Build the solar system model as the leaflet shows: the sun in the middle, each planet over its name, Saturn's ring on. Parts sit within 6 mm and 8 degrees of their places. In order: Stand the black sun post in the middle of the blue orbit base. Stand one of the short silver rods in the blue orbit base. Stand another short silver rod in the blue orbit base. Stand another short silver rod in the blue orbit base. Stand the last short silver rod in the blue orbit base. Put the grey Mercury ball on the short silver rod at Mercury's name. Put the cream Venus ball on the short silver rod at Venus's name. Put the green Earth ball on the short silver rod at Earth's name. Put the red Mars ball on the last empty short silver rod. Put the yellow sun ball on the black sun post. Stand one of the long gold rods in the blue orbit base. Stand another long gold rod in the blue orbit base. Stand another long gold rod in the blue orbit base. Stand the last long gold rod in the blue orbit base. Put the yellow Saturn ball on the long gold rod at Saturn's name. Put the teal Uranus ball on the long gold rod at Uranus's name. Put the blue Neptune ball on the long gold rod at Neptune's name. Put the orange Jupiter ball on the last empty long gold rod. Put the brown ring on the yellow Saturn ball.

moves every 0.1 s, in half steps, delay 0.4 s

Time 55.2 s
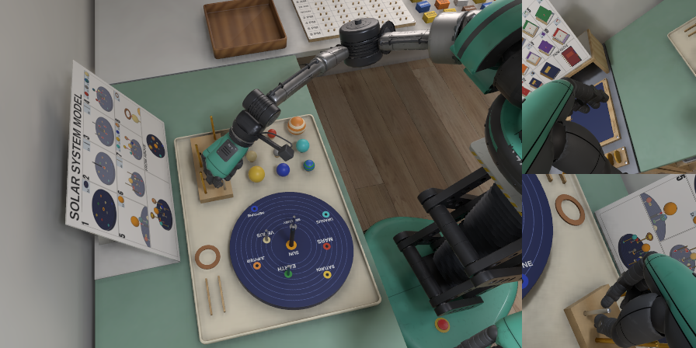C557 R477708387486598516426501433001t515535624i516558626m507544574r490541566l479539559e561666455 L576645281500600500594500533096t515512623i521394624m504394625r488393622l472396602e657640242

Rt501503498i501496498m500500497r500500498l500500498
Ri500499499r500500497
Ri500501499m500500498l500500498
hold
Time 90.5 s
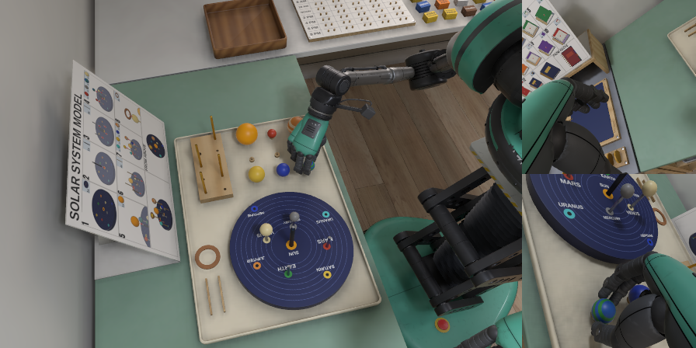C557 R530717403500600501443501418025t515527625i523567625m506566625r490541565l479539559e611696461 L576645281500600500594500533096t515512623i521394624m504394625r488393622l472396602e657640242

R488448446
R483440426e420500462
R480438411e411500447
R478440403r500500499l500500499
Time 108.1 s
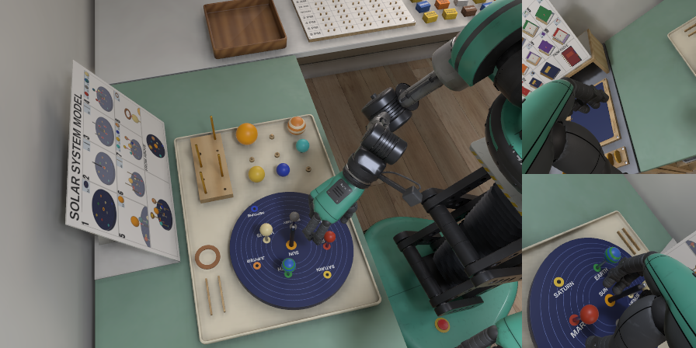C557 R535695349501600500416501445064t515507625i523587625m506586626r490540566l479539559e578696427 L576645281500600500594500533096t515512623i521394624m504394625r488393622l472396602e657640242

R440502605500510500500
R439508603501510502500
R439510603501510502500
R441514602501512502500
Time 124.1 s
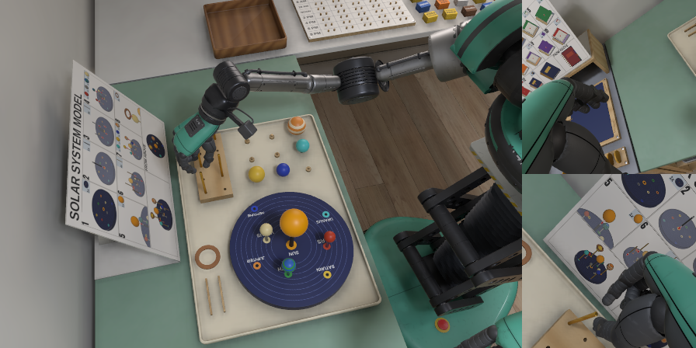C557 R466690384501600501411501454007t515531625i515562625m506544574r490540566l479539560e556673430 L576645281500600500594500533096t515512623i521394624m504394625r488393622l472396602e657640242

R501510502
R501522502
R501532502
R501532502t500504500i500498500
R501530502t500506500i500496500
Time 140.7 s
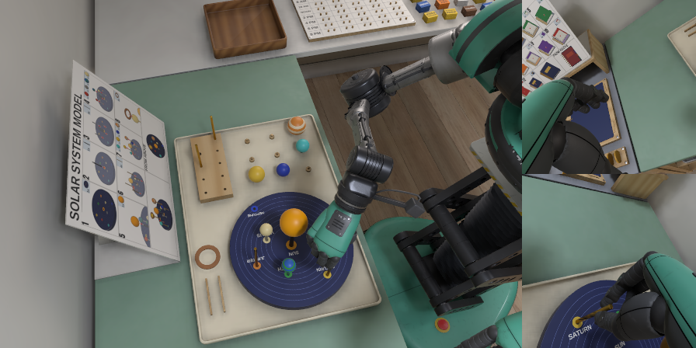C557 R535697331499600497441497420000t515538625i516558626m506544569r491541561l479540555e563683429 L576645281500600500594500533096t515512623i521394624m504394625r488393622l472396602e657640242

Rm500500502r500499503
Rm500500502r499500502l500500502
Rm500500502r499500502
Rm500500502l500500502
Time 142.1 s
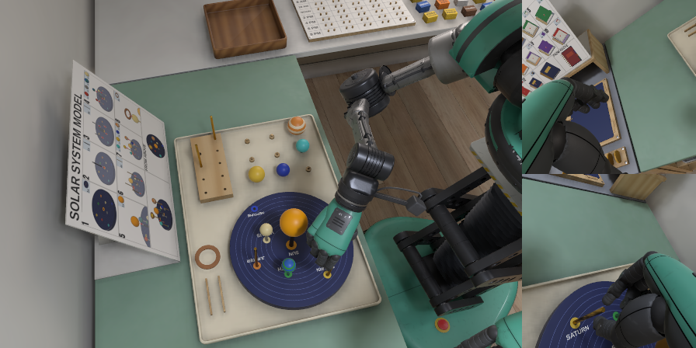C557 R534694331499600497441497420006t515532624i515562625m507544575r490540566l478539560e563682429 L576645281500600500594500533096t515512623i521394624m504394625r488393622l472396602e657640242

R445444552500508500500
R429458567502510499500
R421470577502512499500
R418482581502514499500e495476550
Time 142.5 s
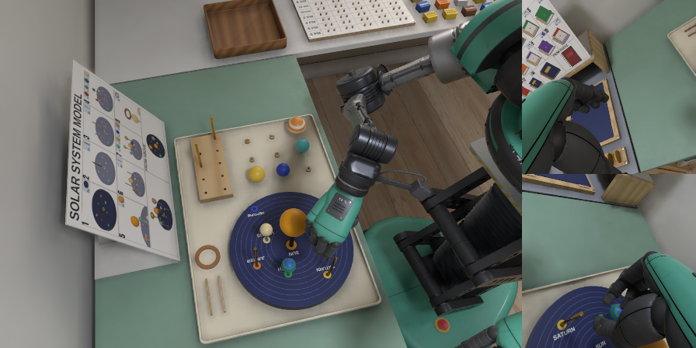C557 R532683333499600497440497420007t515532624i515563625m507544575r490540566l478539560e560679427 L576645280500600500594500533096t515512623i521394624m504394625r488393622l472396602e657640242

R418490581502516499500
R418496581502516499500
R417502579503516501500
R416506580503518501500
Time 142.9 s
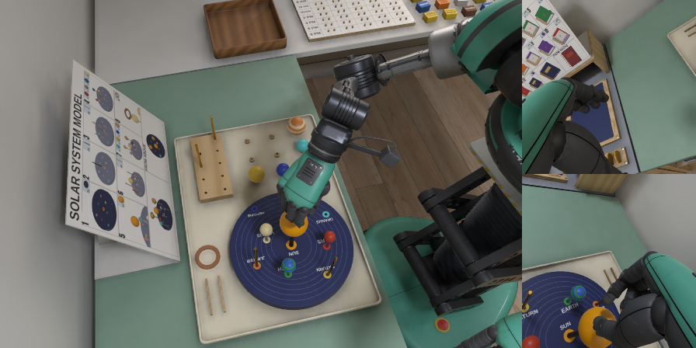C557 R519675347500600497434498425007t515532624i515563625m507544575r490540566l478539560e557674433 L576645281500600500594500533096t515512623i521394624m504394625r488393622l472396602e657640242

R416510580500518500500
R418514581500518500500
R418518581503518501500
R420520580503516501500
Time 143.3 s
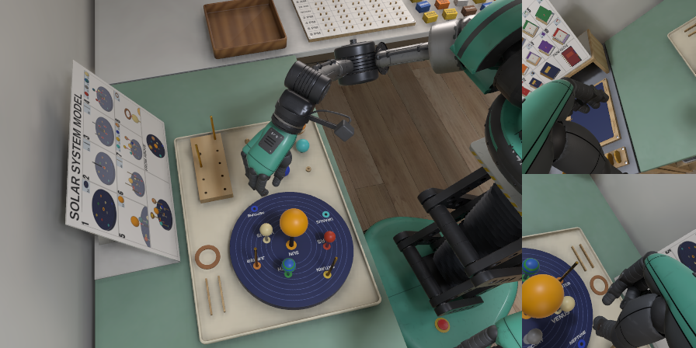C557 R502675363500600499426499432007t515532624i515563625m507544575r490540566l478539560e558670442 L576645281500600500594500533096t515512623i521394624m504394625r488393622l472396602e657640242

R419520578501516502500
R419524578500514500500
R421530577503514501500
R428532570503512501500
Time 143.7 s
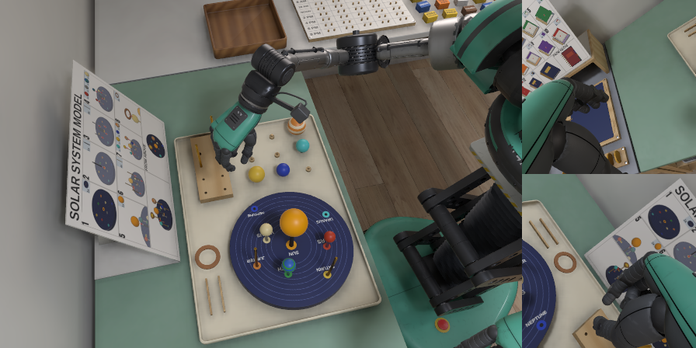C557 R486678380501600499418500442007t515532624i515563625m507544575r490540566l478539560e558668447 L576645281500600500594500533096t515512623i521394624m504394625r488393622l472396602e657640242

R438534559501508502500
R455532544501506502500
R470530528
R486522511
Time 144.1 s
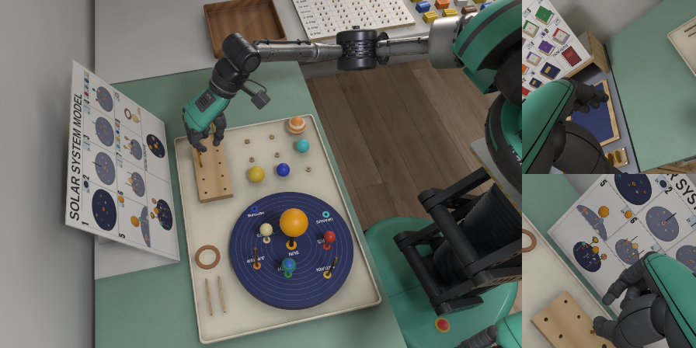C557 R470683396501600500413501450007t515532624i515563625m507544575r490540566l478539560e558666448 L576645281500600500594500533096t515512623i521394624m504394625r488393622l472396602e657640242

R495510503
hold
hold
R501510502
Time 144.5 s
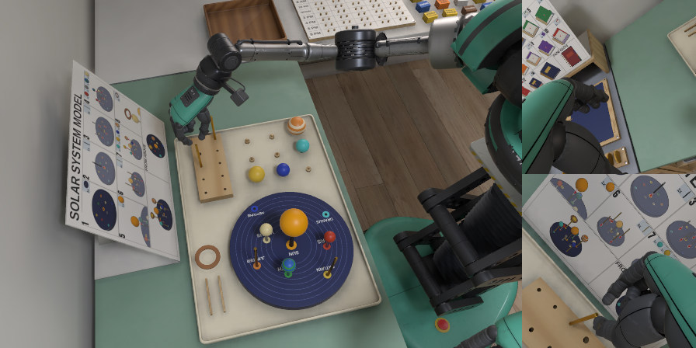C557 R462690404501600500412501453007t515532624i515563625m507544575r490540566l478539560e557665446 L576645281500600500594500533096t515512623i521394624m504394625r488393622l472396602e657640242

R499522503
R499532503
R500532500t500502500i500499500
R500530500t500505500i500497500
R500526500
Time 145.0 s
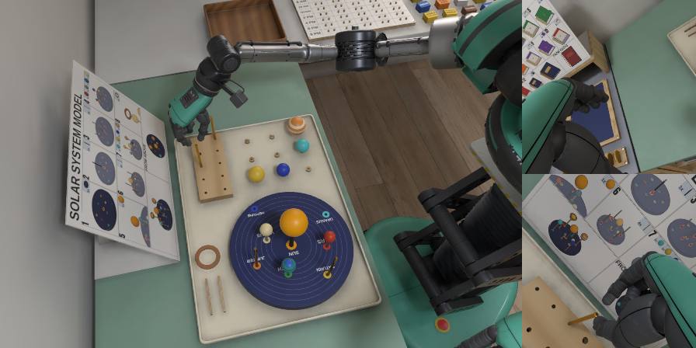C557 R461691404501600501412501453007t515532624i515563625m507544575r490540566l478539560e557665446 L576645281500600500594500533096t515512623i521394624m504394625r488393622l472396602e657640242

R500514500t499504500i500497500
Rt499504500i500497500
Rt500504500i501497500
Rt500504500i500496500
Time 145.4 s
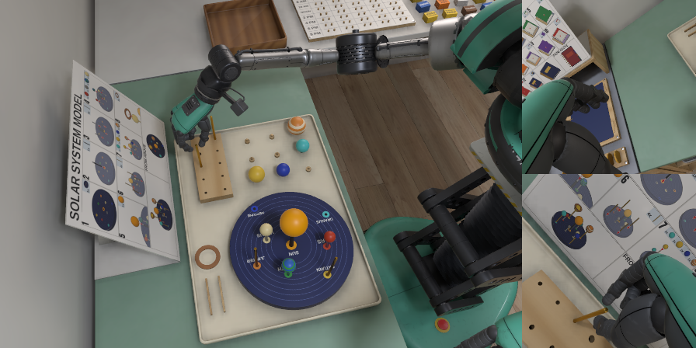C557 R461697404501600501412501453004t515534624i516562625m507544575r490540566l478539560e558667446 L576645281500600500594500533096t515512623i521394624m504394625r488393622l472396602e657640242

hold
Rt500503499i500497499m500500499l501501499
Rt501504498m500500497r500500497l501501498
R500492500t501506498i501495498l501500497
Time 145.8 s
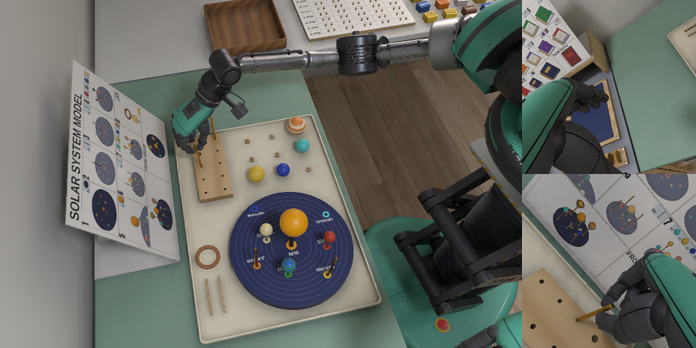C557 R461699404501600501412501453000t515539624i516558625m507544575r490540566l478539560e558668446 L576645281500600500594500533096t515512623i521394624m504394625r488393622l472396602e657640242

R500476500i501495499m500500497r500500497l500500497
R500462500m500500497r500501497
R500454500
R508454498
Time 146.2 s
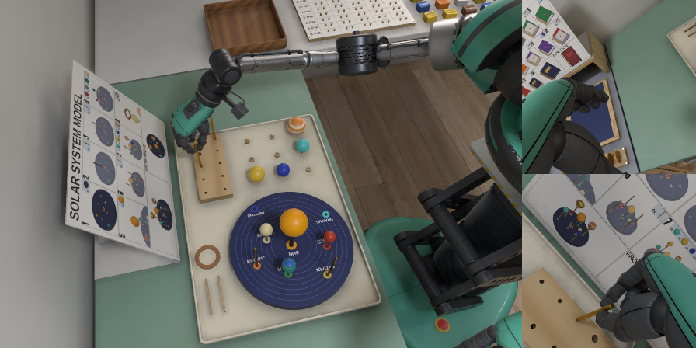C557 R461699404501600501412501453000t515539624i516557625m507544574r490540565l479539559e558668446 L576645281500600500594500533096t515512623i521394624m504394625r488393622l472396602e657640242

R516454492
R539462483500496500500
R564470470498494501500e521506534
R586482461498490501500
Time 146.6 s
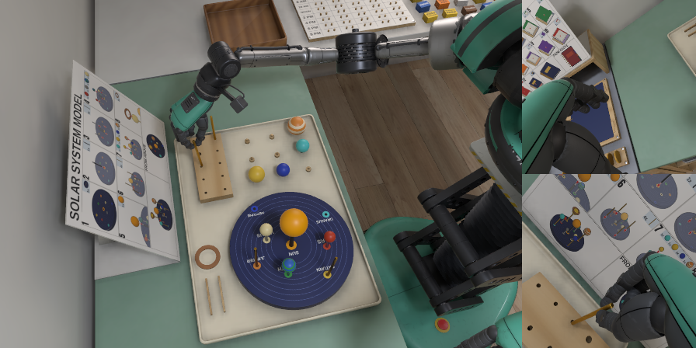C557 R461693404501600501412501453000t515540624i516557626m507544570r490541561l479539556e557666446 L576645281500600500594500533096t515512623i521394624m504394625r488393622l472396602e657640242

R602488456498488501500
R611498451498486501500
R612502450498484501500
R612506450497482499500
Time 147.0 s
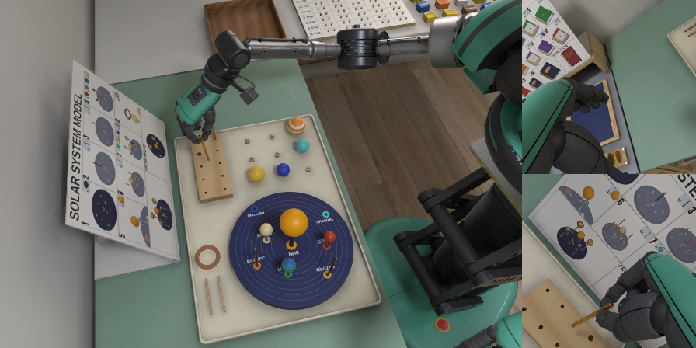C557 R468686401500600500412500452000t515540624i516557626m507544569r490541561l478539556e559666450 L576645281500600500595500533096t515512623i521394624m504394625r488393622l472396602e657640242

R612506450497482499500
R612508450497484499500
R612510450498484501500
R611510451498484501500
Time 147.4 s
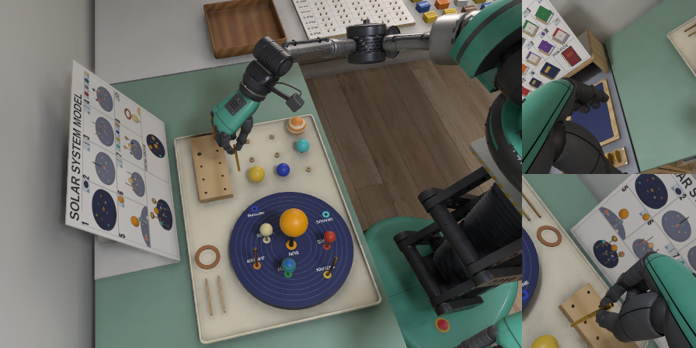C557 R488684391497600499417497444000t515540624i516557626m507544569r490541561l478539556e566670458 L576645281500600500594500533096t515512623i521394624m504394625r488393622l472396602e657640242

R610512449497484499500
R603514453499486498500
R591514458499490498500
R572514468500494500500
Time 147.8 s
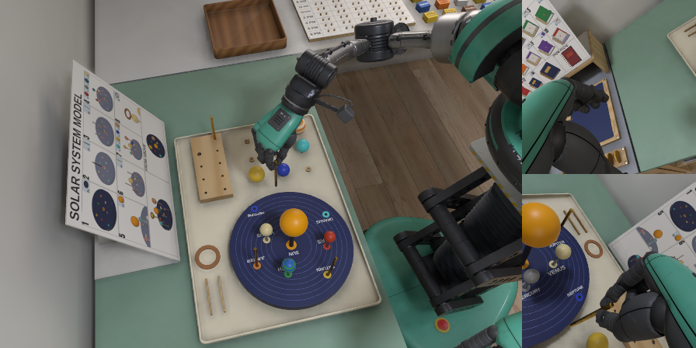C557 R510685381496600498424495435000t515540624i516557626m507544569r490541561l478539556e573672463 L576645281500600500594500533096t515512623i521394624m504394625r488393622l472396602e657640242

R550516478500496500500
R529512487
R513506494499498498500
hold
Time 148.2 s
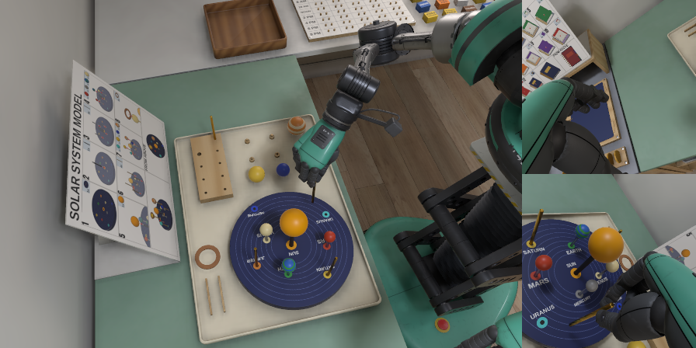C557 R530688372496600497430495429000t515540624i516557626m507544569r490541561l478539556e576675464 L576645281500600500594500533096t515512623i521394624m504394625r488393622l472396602e657640242

hold
hold
hold
hold
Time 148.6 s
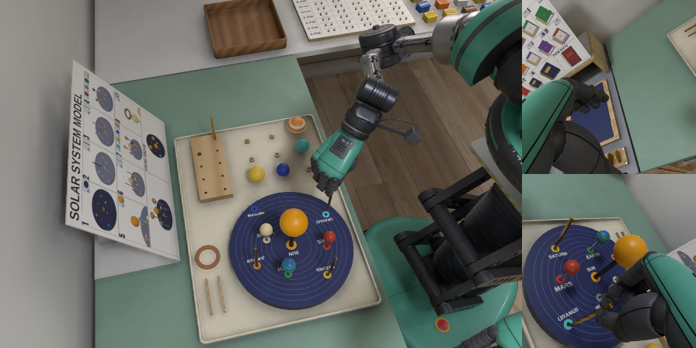C557 R538690368496600496432494427000t515540624i516557626m507544569r490541561l478539556e577677463 L576645281500600500595500533096t515512623i521394624m504394625r488393622l472396602e657640242

R498500501
hold
hold
hold
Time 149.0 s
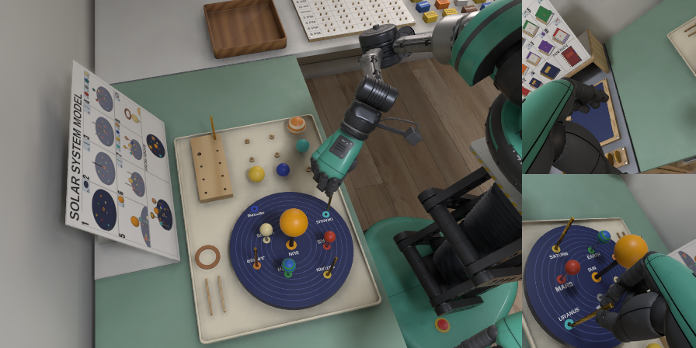C557 R538690368496600496432495427000t515540624i516557626m507544569r490541561l478539556e577677463 L576645281500600500594500533096t515512623i521394624m504394625r488393622l472396602e657640242

R501510502497500502500
R501518502493500504500
R502518503
R501510502
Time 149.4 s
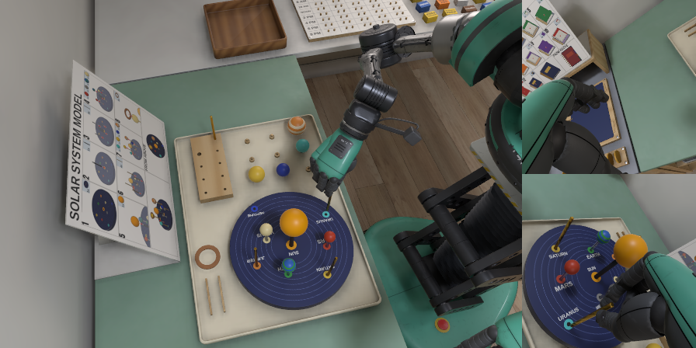C557 R537691368496600496432495427000t515540624i516557626m507544569r490541561l478539556e577677464 L576645281500600500594500533096t515512623i521394624m504394625r488393622l472396602e657640242

R500506500
R502506499
hold
R500502500
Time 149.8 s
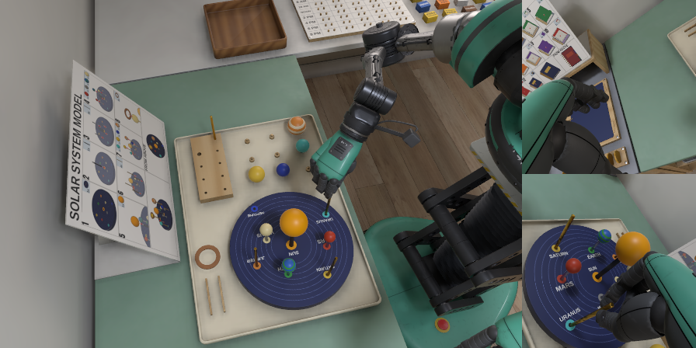C557 R537693369494600493432491427000t515540624i516557626m507544569r490541561l478539556e580677466 L576645281500600500594500533096t515512623i521394624m504394625r488393622l472396602e657640242

hold
hold
hold
R501496502
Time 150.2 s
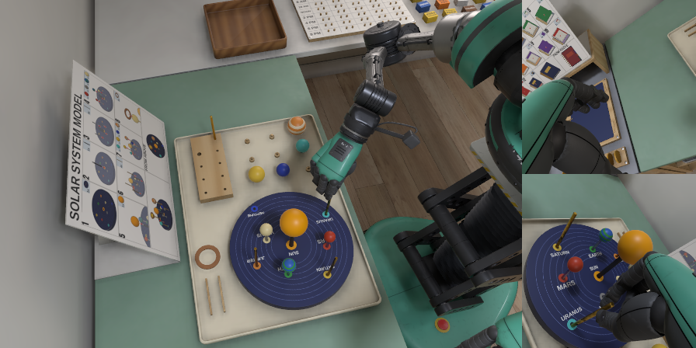C557 R537694369494600493432491427000t515540624i516557626m507544569r490541561l478539556e580677466 L576645281500600500594500533096t515512623i521394624m504394625r488393622l472396602e657640242

R501492502
R500494500498500501500
R502498499
R502504499
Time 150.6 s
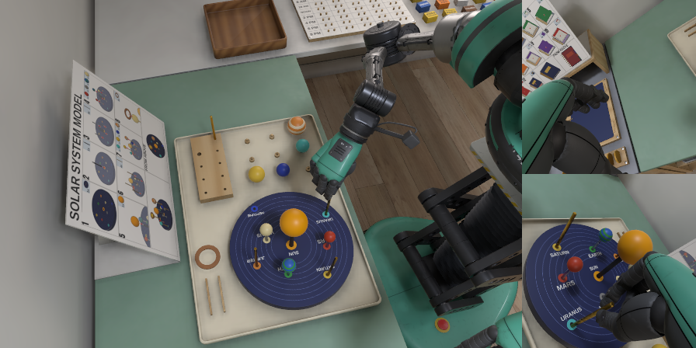C557 R537694369494600493432491427000t515540624i516557626m507544569r490541561l478539556e580677466 L576645281500600500594500533096t515512623i521394624m504394625r488393622l472396602e657640242

R500506500
R500506500
hold
hold
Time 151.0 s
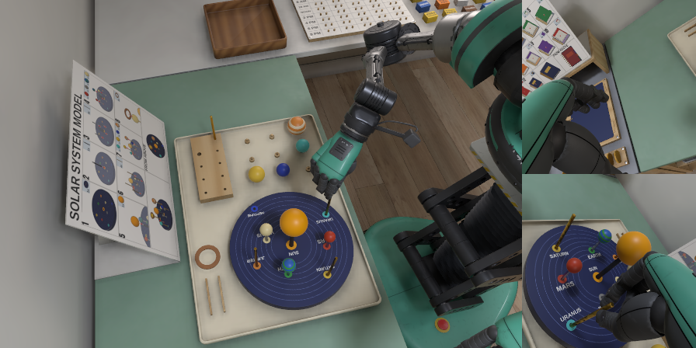C557 R537694369494600493432490427000t515540624i516557626m507544569r490541561l478539556e580677467 L576645281500600500594500533096t515512623i521394624m504394625r488393622l472396602e657640242

hold
hold
R500504500
R500510500501500497500
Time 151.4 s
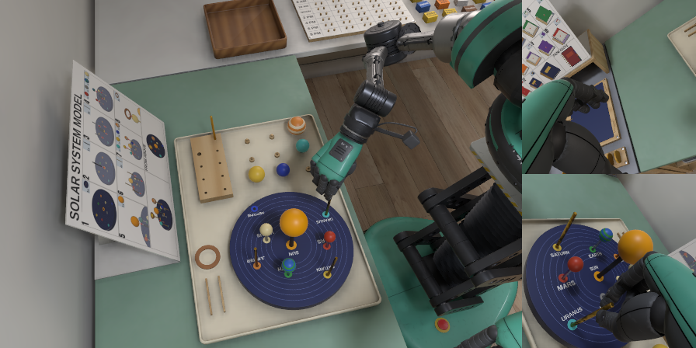C557 R537695369494600493432490427000t515540624i516557626m507544569r490541561l478539556e581677467 L576645281500600500594500533096t515512623i521394624m504394625r488393622l472396602e657640242

R500514500
R500512500t500503499m500500499l500501499
Rt500501500i500499500l500500499
R500502500t500499500i500501500m500500501l500500501
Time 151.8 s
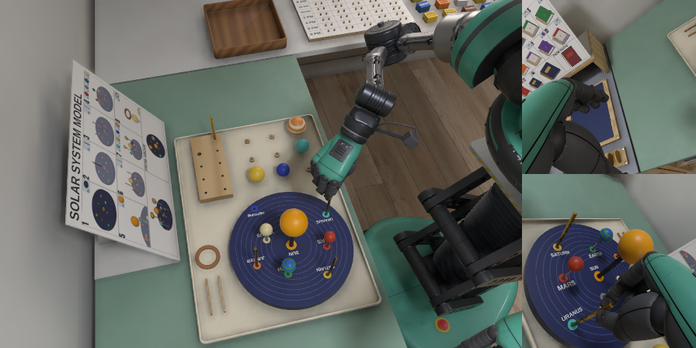C557 R537695369494600493432490427000t515540624i516557626m507544569r490541561l478539556e581677467 L576645281500600500594500533096t515512623i521394624m504394625r488393622l472396602e657640242

Rt500499500i500502500m500500501l500499501
Rt500498500i500502500
Rt500498500i499503500
Rt500494500i499504500r500500501
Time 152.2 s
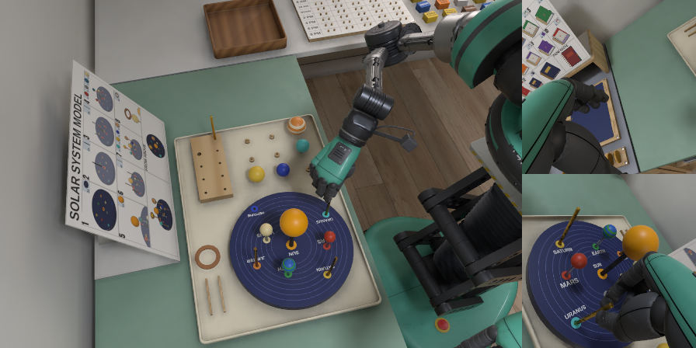C557 R537697369495600493432491427000t515539625i516557626m507544569r490541561l478540555e582678467 L576645281500600500594500533096t515512623i521394624m504394625r488393622l472396602e657640242

Ri499502500m500500502r500500502l501500502
Rm500499503
Rm500499503r500500502
Rm499500502r500500502l500500502
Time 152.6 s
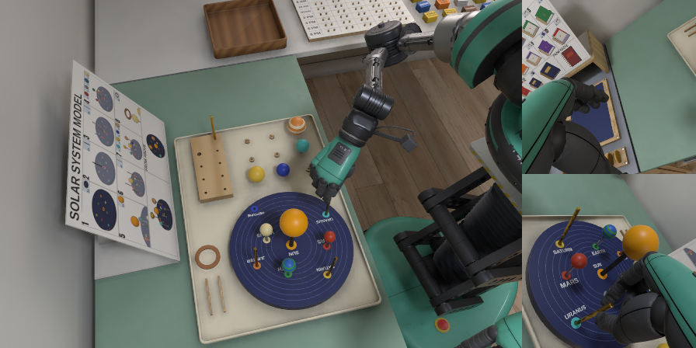C557 R537697369495600493432491427000t515537625i516560626m507544570r490541561l478539556e582678467 L576645281500600500594500533096t515512623i521394624m504394625r488393622l472396602e657640242

Rm499500502r500500502
hold
Rm500500501r500499501
Rr500499501
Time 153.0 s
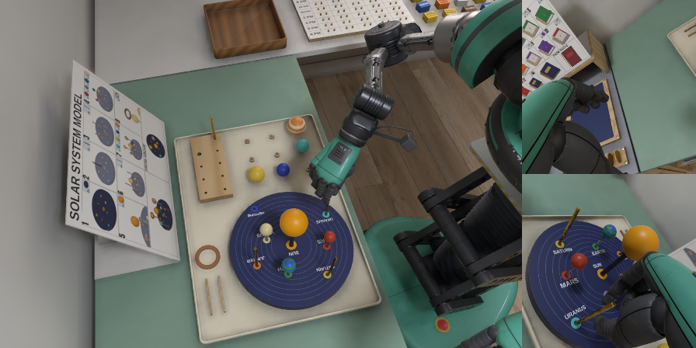C557 R537697369495600493432491427005t515533625i515562626m507543573r490541563l479539558e582678467 L576645281500600500594500533096t515512623i521394624m504394625r488393622l472396602e657640242

hold
hold
hold
R500484500t500499500i500501500
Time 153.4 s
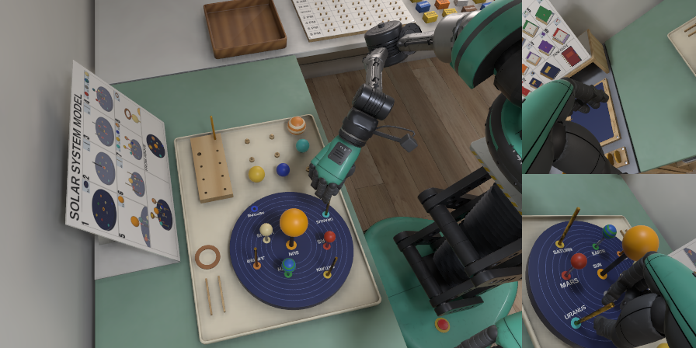C557 R537697369495600493432491427005t515533625i515562626m506543574r490541565l478539559e582678467 L576645281500600500594500533096t515512623i521394624m504394625r488393622l472396602e657640242

R498468501
R498458501
R496460505
R482470516500502500500
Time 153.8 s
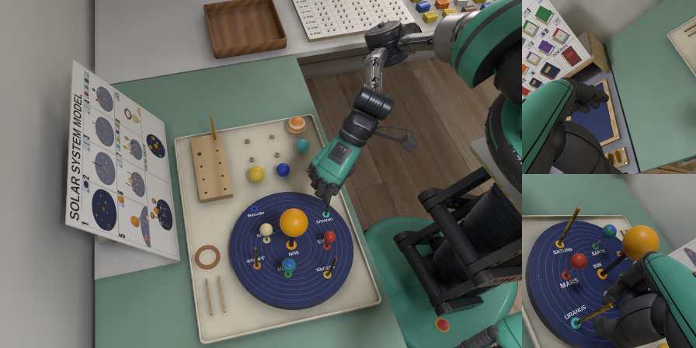C557 R537697369495600493432491427005t515533625i515562626m506543574r490540566l478539560e582678467 L576645281500600500594500533096t515512623i521394624m504394625r488393622l472396602e657640242

R464482529500506500500
R442492547502510499500
R425494561502512499500
R413496572502514496500
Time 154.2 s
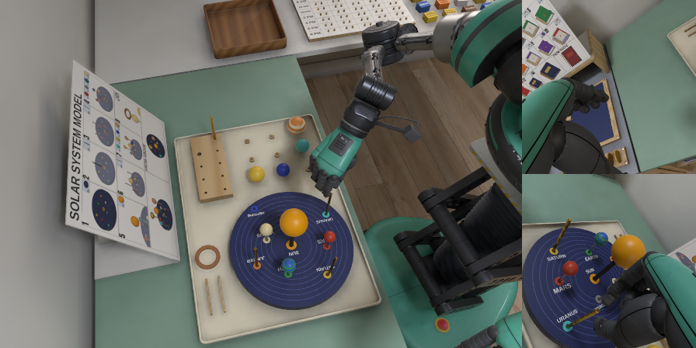C557 R537689369495600493432491427007t515532625i515562626m506544575r490540566l478539560e579676466 L576645281500600500594500533096t515512623i521394624m504394625r488393622l472396602e657640242

R408496576502518496500
R406498577503522498500
R406498577503522498500
R406500577503522498500
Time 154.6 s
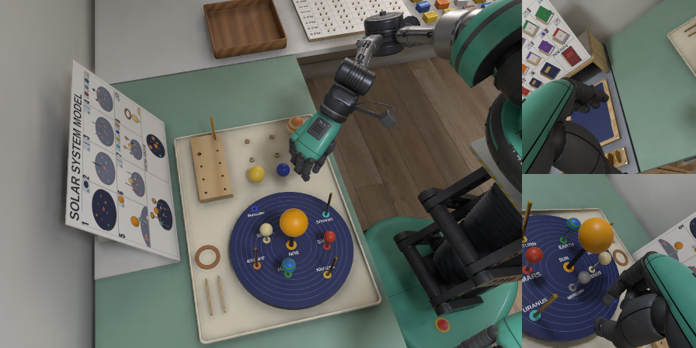C557 R524688379495600494427492432007t515532625i515562626m506544575r490540566l478539560e579672470 L576645281500600500594500533096t515512623i521394624m504394625r488393622l472396602e657640242

R406500577503524498500
R406500577503524498500
R406502577503522498500
R407504574503520498500
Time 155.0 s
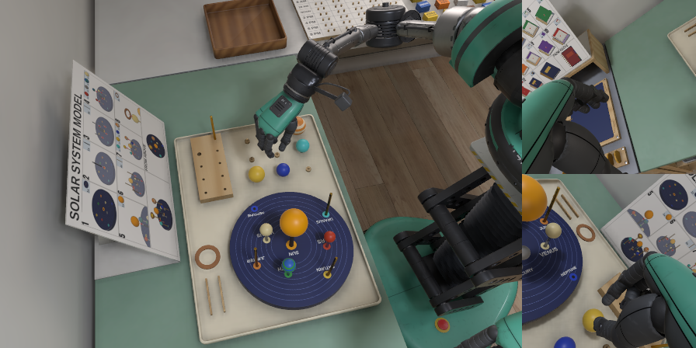C557 R506687395498600496418496443007t515532625i515562626m506544575r490540566l478539560e579668472 L576645281500600500594500533096t515512623i521394624m504394625r488393622l472396602e657640242

R409506573503518498500
R417506568503516501500
R430506557503512501500
R450508540503508501500
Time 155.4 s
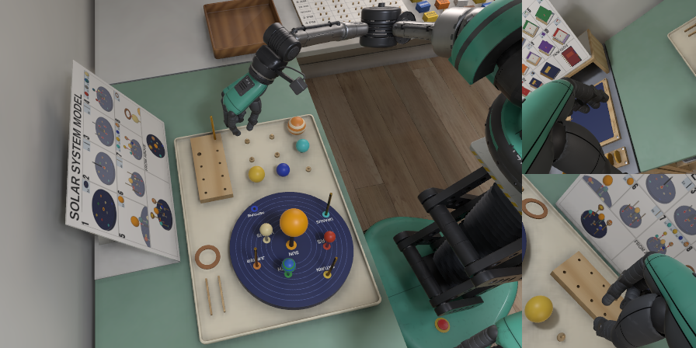C557 R488688411500600498410499456007t515532625i515562626m506544575r490540566l478539560e575667470 L576645281500600500594500533096t515512623i521394624m504394625r488393622l472396602e657640242

R466508525
R484506512501502502500
R493502504
hold
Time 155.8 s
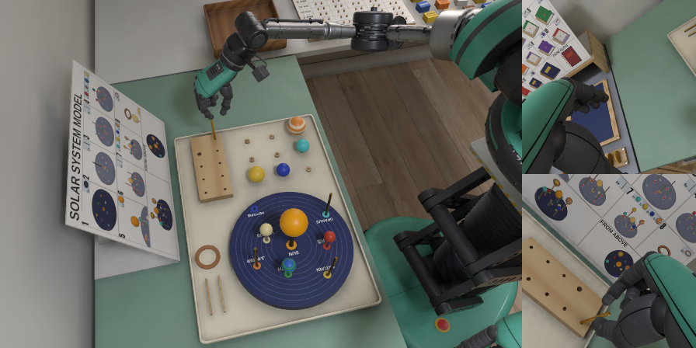C557 R472689424501600499406501465007t515532625i515562626m506544575r490540566l478539560e569666465 L576645281500600500594500533096t515512623i521394624m504394625r488393622l472396602e657640242

hold
hold
R501510502
R501522502
R501532502
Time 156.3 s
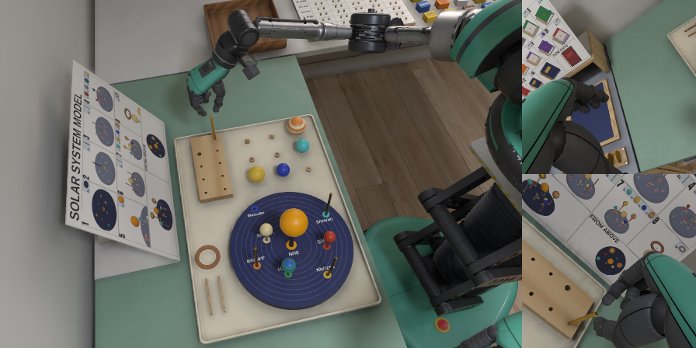C557 R469690426501600500406501467007t515532625i515562626m506544575r490540566l478539560e567665463 L576645281500600500594500533096t515512623i521394624m504394625r488393622l472396602e657640242

R500534500t500504500i500496500
R500532500t501506500i501493500
R500524500
R500514500t500505500i501493500
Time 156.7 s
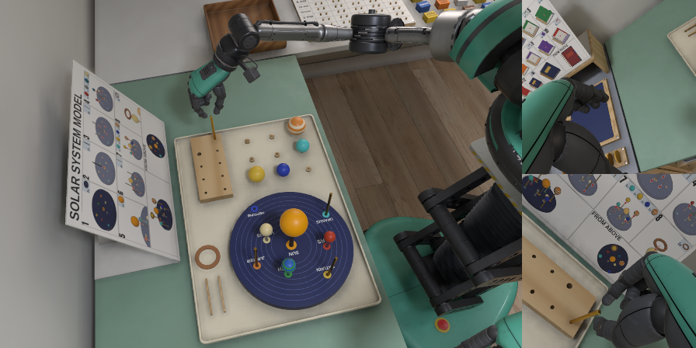C557 R469693427501600500406501467007t515532625i515562626m506544575r490540566l478539560e568666463 L576645281500600500594500533096t515512623i521394624m504394625r488393622l472396602e657640242

Rt500505500i501494499
Rt500502499i500496499
Rt501504498i501494498m500500498r500500498l501500498
Rt501505498i501495498m500500497r500500497
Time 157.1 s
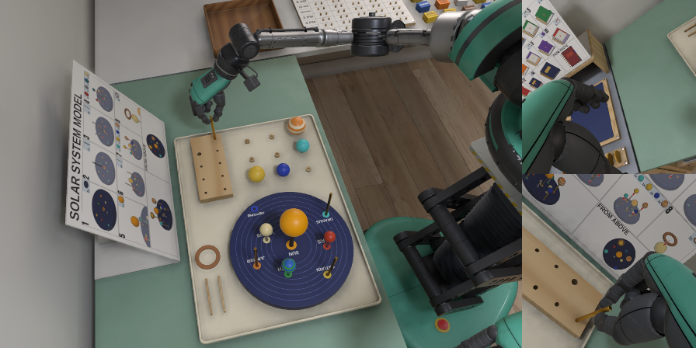C557 R469699427501600500406501467000t515537625i516556626m506544575r490540566l478539560e569668463 L576645281500600500594500533096t515512623i521394624m504394625r488393622l472396602e657640242

Rt500507498i501493498m500500497l501500497
Rm500500497r500500497
R500492500
R500478500m500500497r500501498l500501499
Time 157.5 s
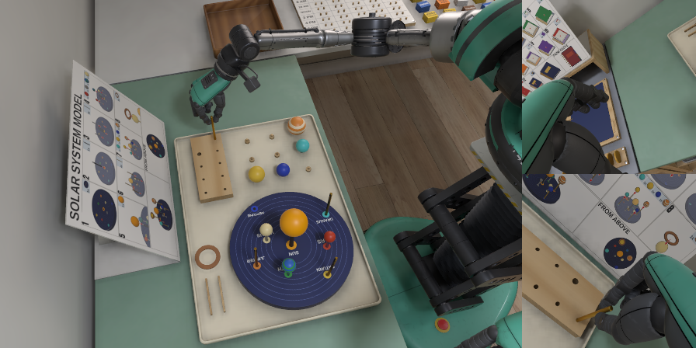C557 R469699426501600500406501467000t515537625i516554626m506544574r490540565l479539559e569668463 L576645281500600500594500533096t515512623i521394624m504394625r488393622l472396602e657640242

R500464500
R501458502
R503462493
R510472482
R520482460500498500500
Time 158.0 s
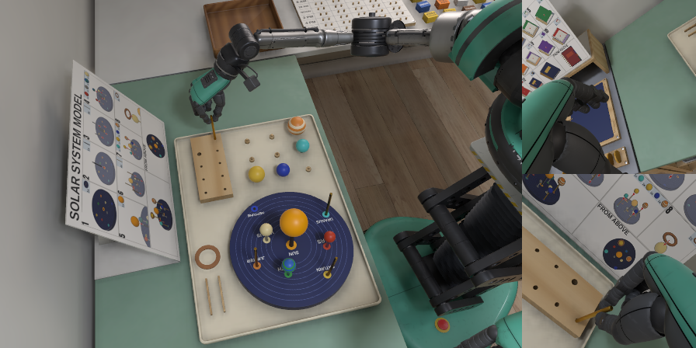C557 R469698426500600500406500467000t515538624i516554626m506544570r490540561l479539556e569668463 L576645281500600500594500533096t515512623i521394624m504394625r488393622l472396602e657640242

R532488441500496500500
R540492419498494501500
R547494405498492501500
R551496396498490501500t502506499l500500499
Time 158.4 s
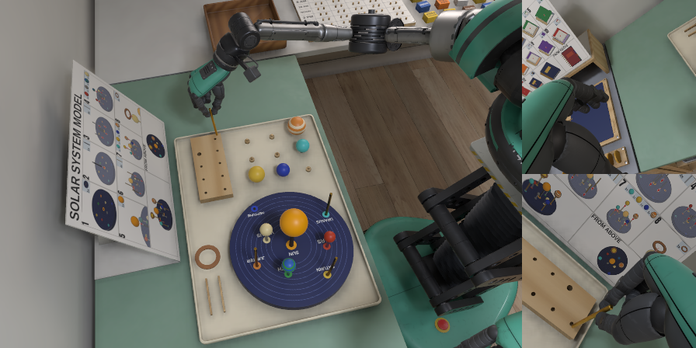C557 R470691425500600500406500467000t514538624i516554626m506544568r490541561l479540556e567666462 L576645281500600500594500533096t515512623i521394624m504394625r488393622l472396602e657640242

R554498394498490501500
R553500395498490501500e489514474
R553502395498490501500
R550504401498490501500
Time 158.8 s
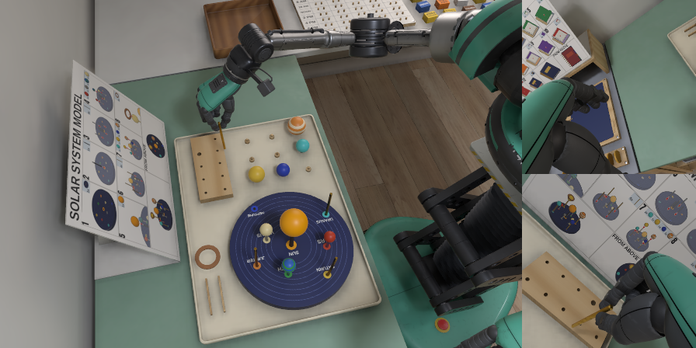C557 R477689410500600499407499463000t514538624i516554626m506544568r490541561l479540556e568668461 L576645281500600500594500533096t515512623i521394624m504394625r488393622l472396602e657640242

R544506412
R533506432500496500500
R523508453
R514508473499498498500
